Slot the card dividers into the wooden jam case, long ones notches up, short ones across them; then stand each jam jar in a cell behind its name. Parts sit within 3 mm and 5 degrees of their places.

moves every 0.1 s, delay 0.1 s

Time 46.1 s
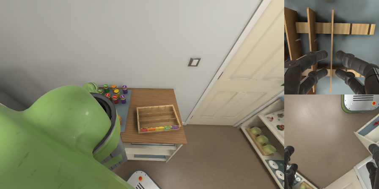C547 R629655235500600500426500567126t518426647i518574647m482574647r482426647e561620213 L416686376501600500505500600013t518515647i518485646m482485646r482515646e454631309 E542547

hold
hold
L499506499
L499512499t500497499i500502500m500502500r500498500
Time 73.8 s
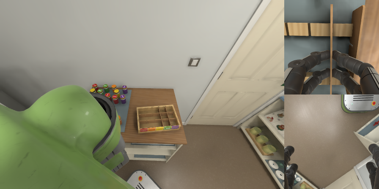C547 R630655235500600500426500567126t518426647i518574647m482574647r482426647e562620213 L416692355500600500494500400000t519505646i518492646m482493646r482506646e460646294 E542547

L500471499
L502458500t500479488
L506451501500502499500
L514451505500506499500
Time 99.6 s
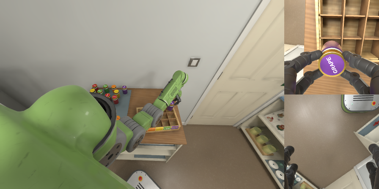C547 R629655235500600500426500567126t518426647i518574647m482574647r482426647e560620212 L561670382499600500400499491033t519525646i518476646m482479646r482523646e513621323 E542547

L499524499
L499523498
L499516499
L499508499
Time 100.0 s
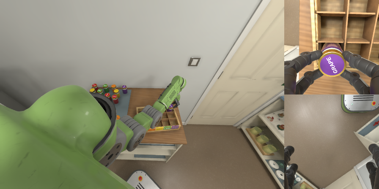C547 R629655235500600500426500567126t518426647i518574647m482574647r482426647e560620212 L562680382499600500400499491033t519525646i518476646m482479646r482523646e513624322 E542547

hold
L499500499t500492498i500512497m500511497r500488497
Lt500499500i500501500m500501500r500499500
Lt500501500i500499500m500499500r500501500
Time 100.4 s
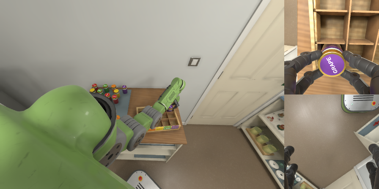C547 R629655235500600500426500567126t518426647i518574647m482574647r482426647e561620212 L562682382500600500400500491035t519526646i518475647m482477646r482524646e513624322 E542547

Lt500501500i500499500m500499500r500501500
Lt500501500r500501500
hold
Li500500499m500500499
Lr500500499
Lt500500499
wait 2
L499485499
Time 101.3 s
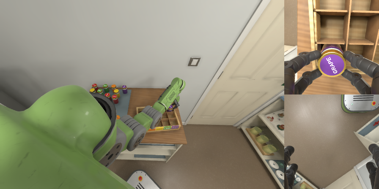C547 R629655235500600500426500567126t518426647i518574647m482574647r482426647e560620212 L562682382500600500400500491038t519528646i518474646m482476646r482526645e513624322 E542547

L495472499t500504500i500496500m500496500r500504500
L477474498t500504501i500495501m500493501r500505501
L457484497t500502501
L446493497t500501501
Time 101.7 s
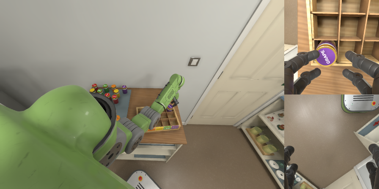C547 R629655235500600500426500567126t518426647i518574647m482574647r482426647e560620212 L552673382500600501400500491046t519531646i518470646m482470646r482530646e507626320 E542547

L443497498
L443500498
L444501498r500501500
L445501498
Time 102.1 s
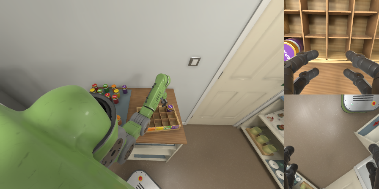C547 R629654235500600500426500567126t518426647i518574647m482574647r482426647e561620213 L530672381501600501400501491047t519532647i518469647m482469646r482531646e495632315 E542547

L445501498
L444501498
L443501497
L443501497
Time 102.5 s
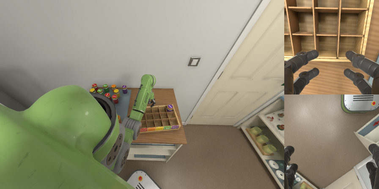C547 R629655235500600500426500567126t518426647i518574647m482574647r482426647e561620213 L506672380501600501400501491047t519532647i518469647m482469646r482531646e484634310 E542547

L444502498
L444502498
L444501497
L444501497
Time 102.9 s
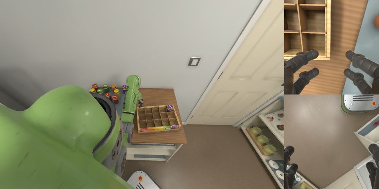C547 R629655235500600500426500567126t518426647i518574647m482574647r482426647e561620213 L483673379501600500400501491047t519532647i518469647m482469646r482531646e476635306 E542547

L445501497
L445501497
L445501497
L445500498
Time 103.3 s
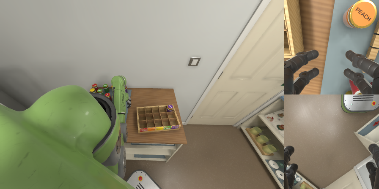C547 R629655235500600500426500567126t518426647i518574647m482574647r482426647e561620213 L459674378501600500400501491047t519532647i518469647m482469646r482531646e469634306 E542547

L445500498
L446501497
L445501497
L446501497
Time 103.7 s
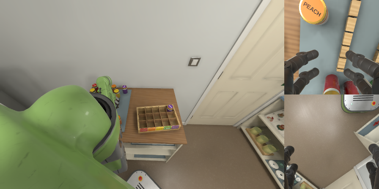C547 R629655235500600500426500567126t518426647i518574647m482574647r482426647e561620213 L436674378501600500400501491047t519532647i518469647m482469646r482531646e461633308 E542547

L445500497
L446500497e477491509
L445500497e475489510
L446500497e474489510
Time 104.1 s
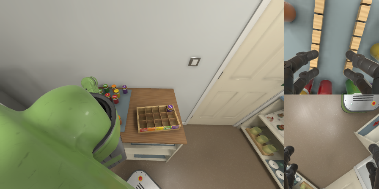C547 R629655235500600500426500567126t518426647i518574647m482574647r482426647e562620213 L413675377501600500400501491047t519532647i518469647m482469646r482531646e451629312 E542547

L446500497501500501500e472488510
L446499497
L447500497
L455500497
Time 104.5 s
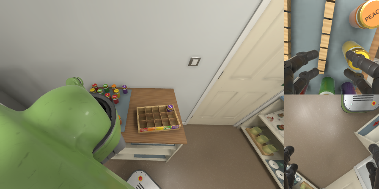C547 R630654235500600500426500567126t518426647i518574647m482574647r482426647e562620213 L390675376501600500400501491047t519532647i518469647m482469646r482531646e438622317 E542547

L466499498
L482498499
hold
L501499499
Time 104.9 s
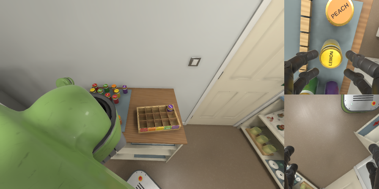C547 R630654235500600500426500567126t518426647i518574647m482574647r482426647e562620213 L381675376500600500400500491047t519532647i518469647m482469646r482531646e433619319 E542547

hold
hold
hold
hold
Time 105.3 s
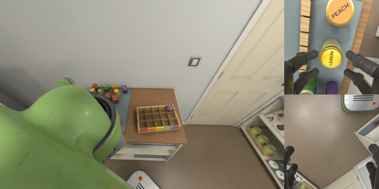C547 R630654235500600500426500567126t518426647i518574647m482574647r482426647e562620213 L380675376500600500400500491047t519532647i518469647m482469646r482531646e432619319 E542547

L501499499
hold
hold
hold
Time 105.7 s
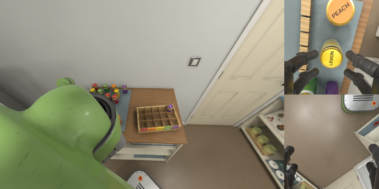C547 R630654235500600500426500567126t518426647i518574647m482574647r482426647e562620213 L381675376500600500400500491047t519532647i518469647m482469646r482531646e433619319 E542547

L501506499
L501512499t500497500i500503500m500503500r500498500
L501515499t500495500i500505500m500505500r500496500
L500513499t500495500i500505500r500496500
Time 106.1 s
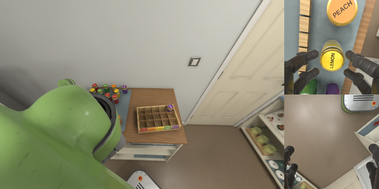C547 R630654235500600500426500567126t518426647i518574647m482574647r482426647e562620213 L381680376500600500400500491042t519529647i518471647m482471646r482530646e433621319 E542547

L500509499t500495500i500505500m500505500r500496500
Lt500499500i500505500m500505500r500496500
Li500501500m500505500r500496500
L501501499m500499500r500496500
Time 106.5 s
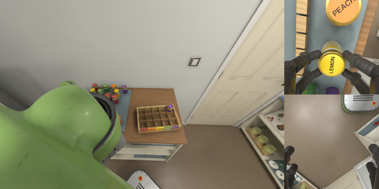C547 R630654235500600500426500567126t518426647i518574647m482574647r482426647e562620213 L381682376500600500400500491036t519527647i518475647m482476647r482526646e433621319 E542547

L500500499t500492498i500509497m500508498r500492498
Lt500486496i500518494m500516494r500484495
Lt499484495i500522493m500521493r500481494
L501495498t499488496i500518494m500517494r500484495
L503483499m500516495
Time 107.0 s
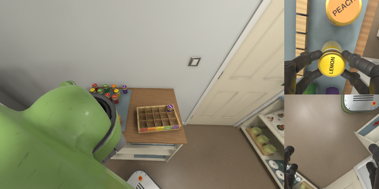C547 R630654235500600500426500567126t518426647i518574647m482574647r482426647e562620213 L381682376500600500400500491032t519524646i518477646m482478646r482524646e433621319 E542547

L506469500t500487496i500519494m500517495r500483495
L518461500t500485495i500521493m500520493r500481493
L532461501t500483494i500524491m500522491r500478492
L545470503i500525491m500523491r500477492
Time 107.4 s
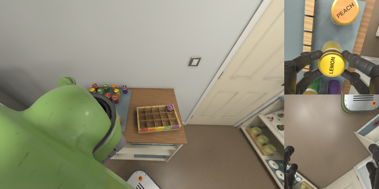C547 R630654235500600500426500567126t518426647i518574647m482574647r482426647e562620212 L386670376499600501400499491032t519524646i518477646m482478646r482524646e438620317 E542547

L552482504t499483494
L555491504i500524491
L556495503
L556496502
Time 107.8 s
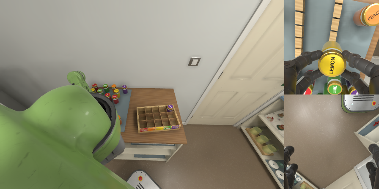C547 R630654235500600500426500567126t518426647i518574647m482574647r482426647e562620213 L408664378499600501400499491031t519524646i518477646m482478646r482524646e449623314 E542547

L556496500
L556495498
L557495496
L557495495
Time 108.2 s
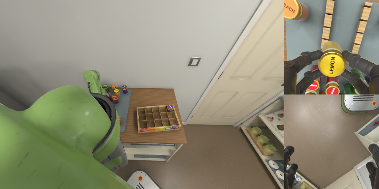C547 R629654235500600500426500567126t518426647i518574647m482574647r482426647e562620212 L431663378499600501400499491031t519524646i518477646m482478646r482524646e461625309 E542547

L556496494
L556496493
L556496491
L555496489
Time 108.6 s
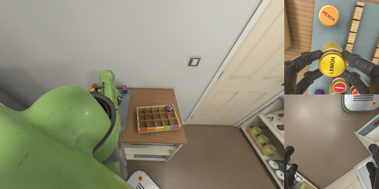C547 R629654235500600500426500567126t518426647i518574647m482574647r482426647e561620213 L455661376499600501400499491031t519524646i518477646m482478646r482524646e469626304 E542547

L555495488
L555495487
L555496485
L554496483
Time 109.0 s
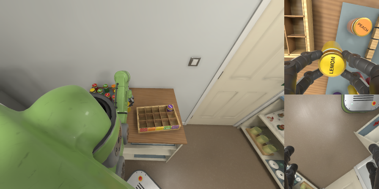C547 R629654235500600500426500567126t518426647i518574647m482574647r482426647e561620213 L478660372499600501400499491031t519524646i518477646m482478646r482524646e476626299 E542547

L554495482
L553495481
L552495479
L551496478
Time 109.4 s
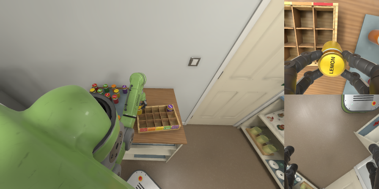C547 R629654235500600500426500567126t518426647i518574647m482574647r482426647e561620213 L501658364499600501400499491031t519524646i518477646m482478646r482524646e481624295 E542547

L551496477
L551496476
L549495475
L541495478
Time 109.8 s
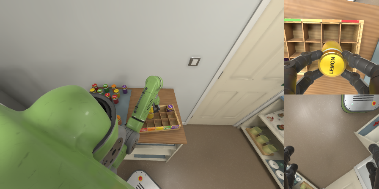C547 R629654235500600500426500567126t518426647i518574647m482574647r482426647e561620213 L523657355499600501400499491031t519524646i518477646m482478646r482524646e486622293 E542547

Re501501500 L531496482e508492497
L517497490e504494497
L505499496e501499499
L499499499
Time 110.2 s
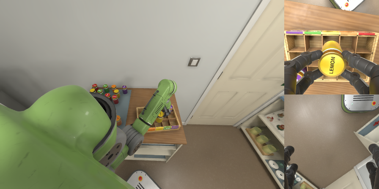C547 R629655235500600500426500567126t518426647i518574647m482574647r482426647e561621213 L534657349499600501400499491031t519524646i518477646m482478646r482524646e488621293 E542547

hold
L499500500500500499500
L500507500e499504499
L501516499e499506498
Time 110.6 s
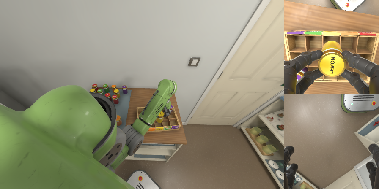C547 R629655235500600500426500567126t518426647i518574647m482574647r482426647e561621213 L534658349500600501400500491031t519524646i518477646m482478646r482524646e488622292 E542547

L500524499e498509497
L499527499e497511497
L499526499
L499524499
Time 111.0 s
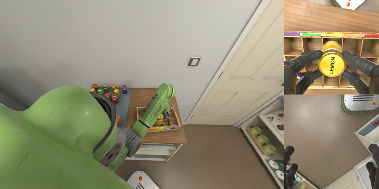C547 R629654235500600500426500567126t518426647i518574647m482574647r482426647e561619213 L534667349500600500400500491031t519524646i518477646m482478646r482524646e487626291 E542547

L499525500
L499527499
L499521499
L499513499
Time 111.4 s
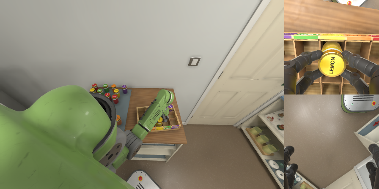C547 R629654235500600500426500567126t518426647i518574647m482574647r482426647e561619213 L535679349500600500400500491031t519524646i518477646m482478646r482524646e487631290 E542547

hold
L499501499t499487496i500518494m500517494r500482494
Lt500496499i500506499m500506499r500494499
Lt500501500i500499500m500499500r500501500
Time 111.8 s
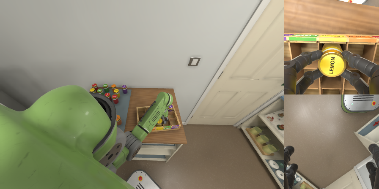C547 R629654235500600500426500567126t518426647i518574647m482574647r482426647e561619213 L535681349500600501400500491032t519524646i518477646m482478646r482524646e486632290 E542547

Lt500501500i500499500r500501500
L499501499t500502500i500499500m500499500r500502500
Lt500502500i500499500m500499500
Lr500501500
Lr500501500
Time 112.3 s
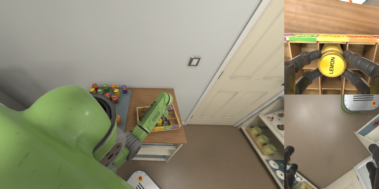C547 R629654235500600500426500567126t518426647i518574647m482574647r482426647e561619213 L535681349500600500400500491038t519528647i518474647m482475646r482527646e486632290 E542547

hold
hold
Lt500499500r500499500
Lm500500499
L498499500
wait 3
L499485499
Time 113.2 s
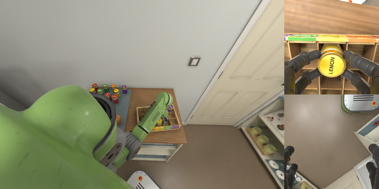C547 R629654235500600500426500567126t518426647i518574647m482574647r482426647e561619213 L534681349500600500400500491038t519527646i518473647m482474646r482526646e486632290 E542547

L496472501t500502500i500498499m500499500r500502500
L480473509t500504500i500495500m500495501r500504500
L462484518r500504500
L452493522t499503500m500496501r500503500
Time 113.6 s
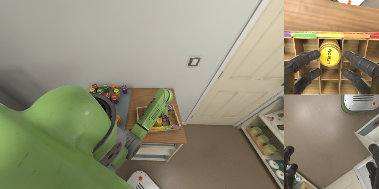C547 R629654235500600500426500567126t518426647i518574647m482574647r482426647e561619213 L529672352501600501400501491043t519530647i518471646m482472646r482529646e484628291 E542547

L448499523
L447501522r500501500e489495503
L447502520m500499500e490495503
Re500501500 L447501517e490495503
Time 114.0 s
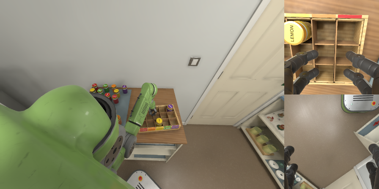C547 R629655235500600500426500567126t518426647i518574647m482574647r482426647e561620213 L507672361501600500400501491047t518532647i518469647m482469647r482531646e480627291 E542547

L446501514
L446501512
L445502510
L444501507
